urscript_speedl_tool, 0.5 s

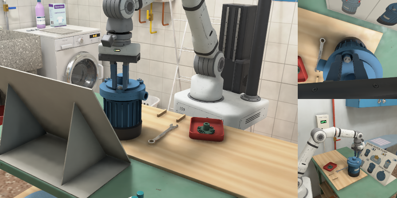R -77 296 906, 1 100 0, -98 1 19, 21. Base. Camera 493, 1 35 94, 100 -3 0

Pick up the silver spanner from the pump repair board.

speedl(in_tool([-0.009, -0.015, -0.050, -0.01, 0.00, -0.13]), a=5)
rq_move(207)
set_base([0.000, 0.000, 0.000])
